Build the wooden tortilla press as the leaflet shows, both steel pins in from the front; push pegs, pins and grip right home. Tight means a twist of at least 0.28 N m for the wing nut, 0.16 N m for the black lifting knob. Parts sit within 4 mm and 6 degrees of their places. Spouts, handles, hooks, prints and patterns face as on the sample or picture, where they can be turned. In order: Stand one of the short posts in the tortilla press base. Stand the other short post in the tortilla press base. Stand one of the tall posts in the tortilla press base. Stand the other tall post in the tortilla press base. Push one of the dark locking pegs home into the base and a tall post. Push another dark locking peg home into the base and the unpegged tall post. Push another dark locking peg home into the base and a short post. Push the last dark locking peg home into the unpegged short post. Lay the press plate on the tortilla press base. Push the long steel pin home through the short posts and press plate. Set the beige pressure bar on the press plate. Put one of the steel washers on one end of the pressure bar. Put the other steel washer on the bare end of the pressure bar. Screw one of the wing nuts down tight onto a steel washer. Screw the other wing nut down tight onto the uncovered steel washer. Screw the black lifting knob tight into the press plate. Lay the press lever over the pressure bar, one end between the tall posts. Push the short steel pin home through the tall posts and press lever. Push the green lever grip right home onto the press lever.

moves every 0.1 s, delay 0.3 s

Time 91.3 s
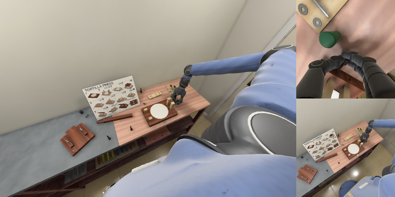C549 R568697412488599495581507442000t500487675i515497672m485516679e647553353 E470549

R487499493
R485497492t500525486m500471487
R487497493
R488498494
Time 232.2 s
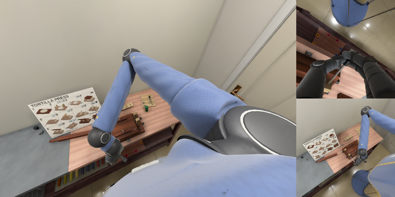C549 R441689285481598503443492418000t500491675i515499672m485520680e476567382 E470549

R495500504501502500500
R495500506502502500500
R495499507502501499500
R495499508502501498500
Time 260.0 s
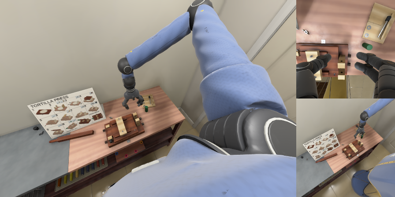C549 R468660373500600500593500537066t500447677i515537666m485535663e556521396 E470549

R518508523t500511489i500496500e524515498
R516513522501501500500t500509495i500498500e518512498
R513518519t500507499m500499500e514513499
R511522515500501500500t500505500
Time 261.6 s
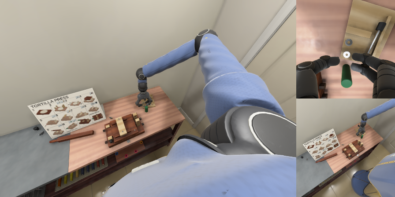C549 R486694399501600500594499533029t500473659i515525660m485525660e576549396 E470549

hold
R500504499
R500509500500500501500
R500509500
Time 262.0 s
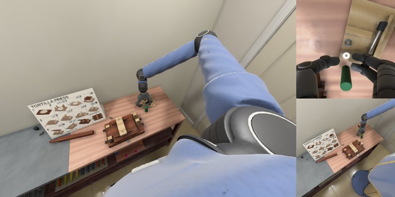C549 R486696399501600500594499533029t500473659i515525660m485525660e576550396 E470549

R501507500
R500504500
R499502499
R499502498
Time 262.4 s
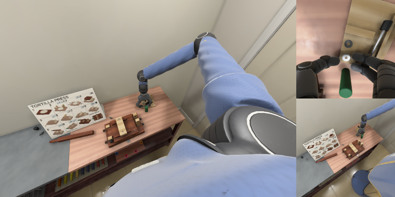C549 R487700400500600500594500533029t500473659i515525660m485525660e577553396 E470549

R500503498
hold
hold
Rt500504500i500496500m500496500
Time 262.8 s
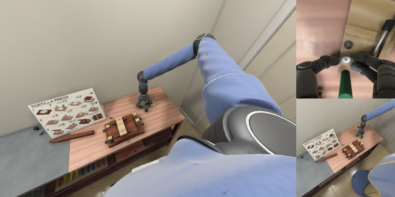C549 R487702400500600500594500533029t500473659i515525660m485525660e576554396 E470549

R500500498
Rt500504500i500496500m500496500
Ri500496501m500496501
R500499498t500503500i500496501m500496501
Rt500503500i500496500m500496500
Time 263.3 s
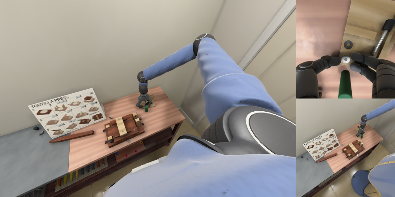C549 R487702400500600500594500533024t500476658i515522659m485522659e576554396 E470549

Rt500504500i500495500m500495500
Rt500504500i500495500m500495500
Ri500496500m500495500
Rt500499500i500501500m500501500
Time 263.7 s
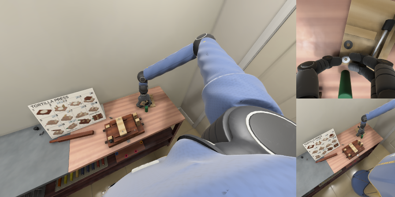C549 R487702400500600500594500533015t500480658i515518660m485517660e576554396 E470549

Rt500501499i500500499m500499499
Rt500502498i500499499
hold
Ri500497499m500497499
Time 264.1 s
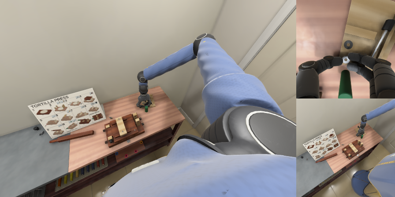C549 R487702400500600500594500533011t500481658i515515660m485514660e576554396 E470549

hold
hold
R499488498
R497477496
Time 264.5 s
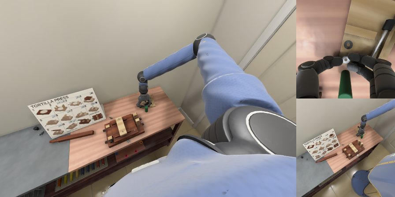C549 R487702400500600500594500533010t500481658i515515659m485514660e576554396 E470549

R490469490
R483466484
R478464479
R474463475e482482503
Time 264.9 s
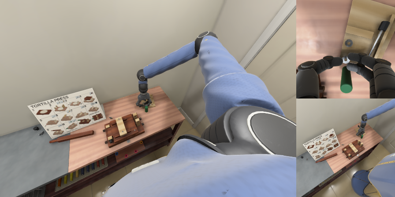C549 R486695399499600500594501533010t500481658i515514659m485514660e577552395 E470549

R472466471e476481504
R469470469
R465478467
R465489464
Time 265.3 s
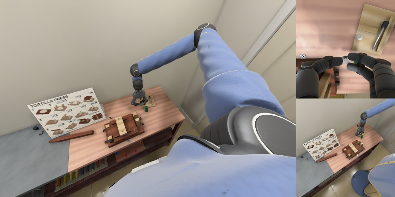C549 R475679389499600500594501533010t500481658i515514659m485514660e572542397 E470549

R463493463500500500500e456501503
R462497462e453501502
R462499462
R463499463
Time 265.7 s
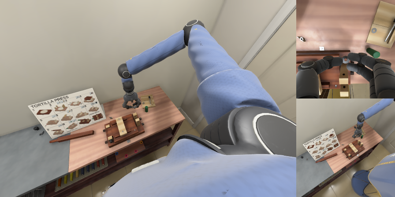C549 R460672375499600500594500533010t500481658i515514659m485514660e557540399 E470549

R465499465
R469501469
R478505478
R488508488e485505498
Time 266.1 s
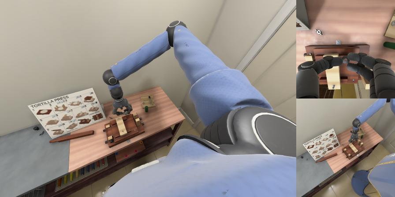C549 R444672359500600500594500533010t500481658i515514659m485514660e535541400 E470549

R495506494e494504499
hold
hold
hold
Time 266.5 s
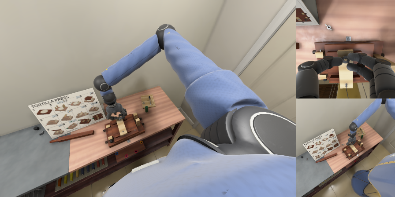C549 R436675351500600500594500533010t500481658i515514659m485514660e521544398 E470549

hold
R500499498
R501500498501500501500
R502502499
R501502499
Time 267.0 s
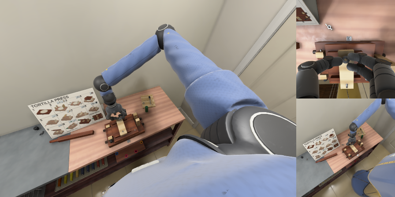C549 R435675351499600500594501533010t500481658i515514659m485514660e521544398 E470549

R500502499
R499502499
R499502498
R500503498
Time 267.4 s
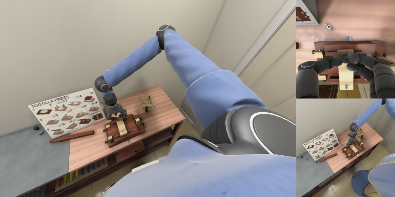C549 R436676351498600501594501533010t500481658i515514659m485514660e522545398 E470549

R500504499
R500504499t500502500
R499503498t500502500i500499500m500499500
R499503498t500504501i500497501m500497501
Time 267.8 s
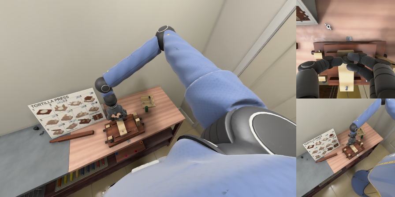C549 R436677351498600501594501533010t500481658i515514659m485513659e521546398 E470549

hold
Rt500503502i500502501m500496501
R500499499t500498502i500500499m500501500
Rt500496501i500502500m500503500
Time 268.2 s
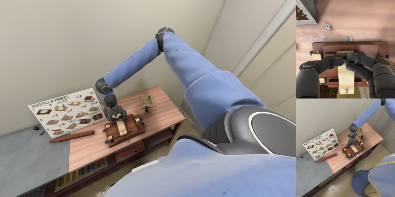C549 R436680351498600501594501533004t500485657i515512659m485511659e521548398 E470549

Rt500491502i500506500m500508500
Rt500488502i500511500m500513500
Rt500488503i500511500m500512500
Rt500489503
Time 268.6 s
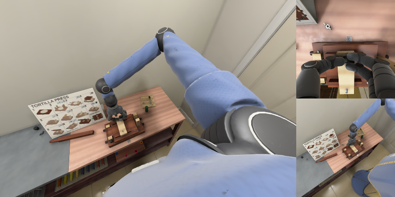C549 R436679351498600501594501533002t500487658i515513660m485511661e521547398 E470549

R499499498t500495500m500505500
Rt500496500
Rm500501500
Rt500500499
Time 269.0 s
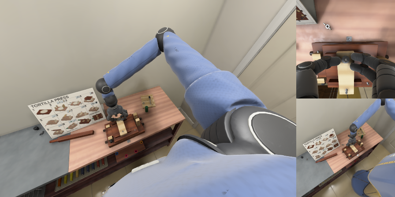C549 R436679351498600501594501533027t500475659i515524660m485524660e521547398 E470549

Rt500502500
R500494498i500501500
R500486498t500501500
R500483499
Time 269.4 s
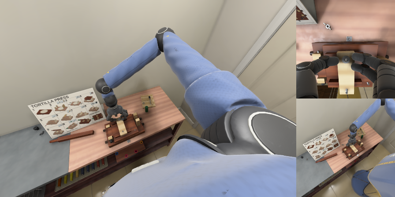C549 R436679351498600501594501533032t500471659i515525660m485526660e521547398 E470549

R499484499
R499489499
hold
hold
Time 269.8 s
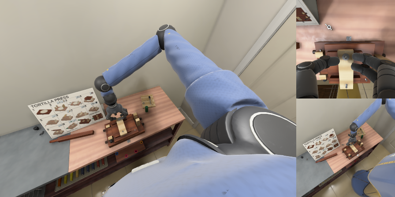C549 R436674351498600501594501533030t500473659i515526660m485526660e522544398 E470549

R507499507500501500500t500501500i500499500m500499500
R515499517
R523499527500502500500
R528499533500503500500e540496503
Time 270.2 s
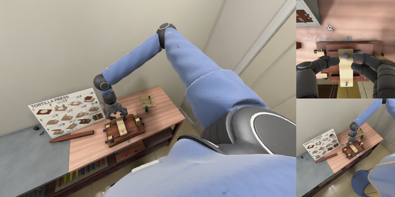C549 R436673351498600501594501533030t500473659i515526660m485526660e522543398 E470549

R530498536500503499500
R530498538500503499500
R530499537500504500500
R531499537500504500500
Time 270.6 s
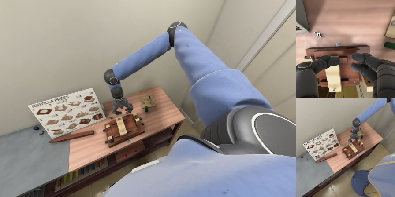C549 R447673364498600501596501529029t500474659i515525660m485525660e536542400 E470549

R531502538500503499500e537500497
R530505537500503499500e532501496
R529511536501503500500e531505496
R528517533501503500500e527511496
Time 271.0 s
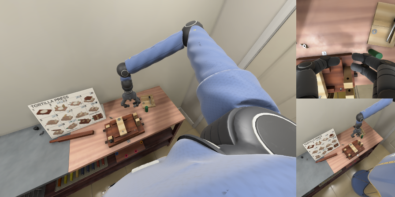C549 R461673382499600500597501524029t500474659i515525660m485525660e556541399 E470549

R526524532500503499500e520514498
R525529529500503499500e517516498
R520527525501502500500
R518527520501502500500
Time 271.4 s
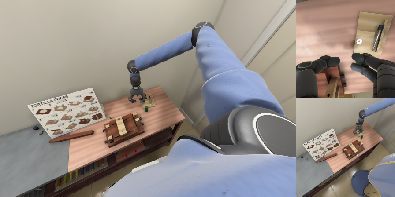C549 R474678398500600500598500520029t500474659i515525660m485525660e569541398 E470549

R512521514
R507515508
R503507502
hold
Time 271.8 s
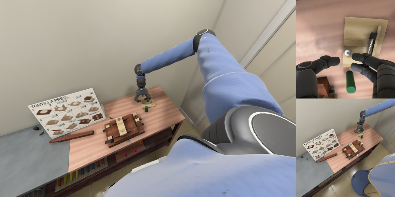C549 R483693409500600499599500516029t500474659i515525660m485525660e574549396 E470549

R500498499
hold
hold
hold
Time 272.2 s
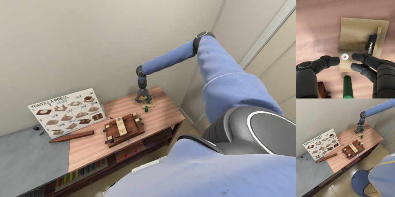C549 R485696411500600500599500516029t500474659i515525660m485525660e575552396 E470549

R498504497
R498510496
R498510496
R498507497
R499505497
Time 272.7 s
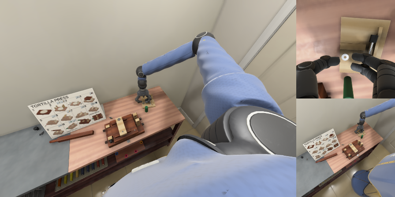C549 R484698410500600500599500516029t500474659i515525660m485525660e575552396 E470549

R500503498
R500502498
R499502498
R499502498
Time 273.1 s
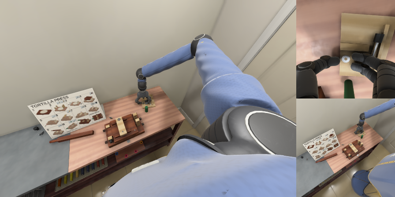C549 R484701410500600500599500516029t500474659i515525660m485525660e574555396 E470549

hold
hold
Rt500504500i500496501m500496501
R499500499
Rt500499500i500496501m500496501
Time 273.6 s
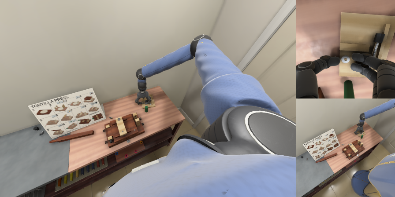C549 R484702410500600500599500516028t500474659i515525659m485525659e573556397 E470549

R500499498i500496501m500495501
Ri500496500
Ri500495500m500495500
Ri500495500m500495500
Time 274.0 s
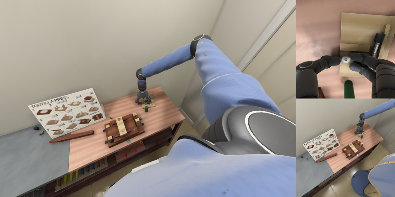C549 R484702410500600500599500516023t500475659i515521660m485521660e573555397 E470549

Ri500496500m500495500
R499499499i500496500m500495500
Ri500496501m500495501
Ri500496501m500496501
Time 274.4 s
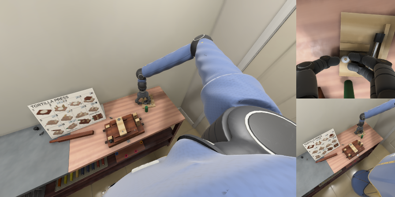C549 R484702410500600500599500516020t500474659i515516660m485516660e573555397 E470549

Ri500496500m500495500
Rt500504500i500498500m500499500
Rt500506499i500499499m500499499
Rt500507498i500498499m500498499
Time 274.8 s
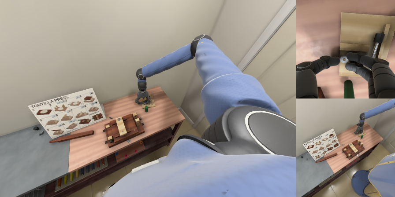C549 R484702410500600500599500516014t500474659i515511660m485509660e573555397 E470549

Rt500506498
Rm500497499
Ri500497499
hold
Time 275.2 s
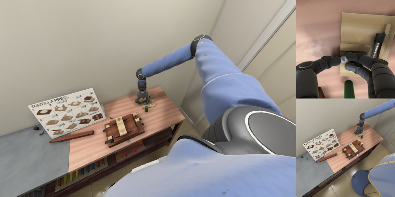C549 R484702410500600500599500516009t500477659i515510660m485508660e573555397 E470549

hold
R500488498
R499477495
R495470486
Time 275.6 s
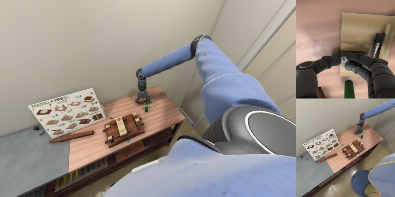C549 R484702410500600500599500516009t500477659i515510660m485508660e574555397 E470549

R492468477
R488464471
R486463467500501500500
R485463465e492481501
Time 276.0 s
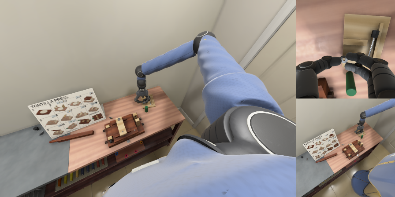C549 R483692406500600500599500516009t500478659i515510660m485508660e575551396 E470549

R484466463
R482470459
R481477455
R481484453500500499500
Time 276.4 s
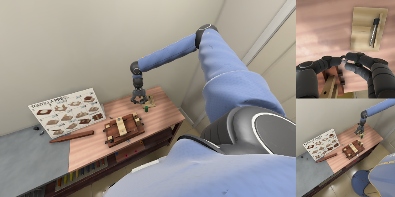C549 R476676392499600501599501515009t500478659i515510660m485508660e574544396 E470549

R480491452e471498505
R480496451500499500500e467500504
R480499451e464504503
R480502450500500500500e462507503
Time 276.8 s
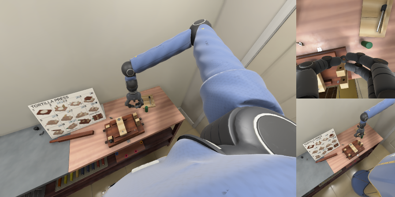C549 R468667372499600501599500515009t500478659i515510660m485508660e565539398 E470549

R481503451e458507501
R480505451
R480506452500500501500
R482507456
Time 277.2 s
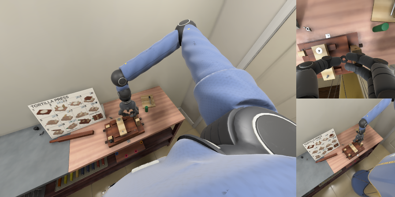C549 R459668351499600502599501516009t500478659i515510660m485508660e547540400 E470549

R485508461
R490510473
R494511485
R498507493
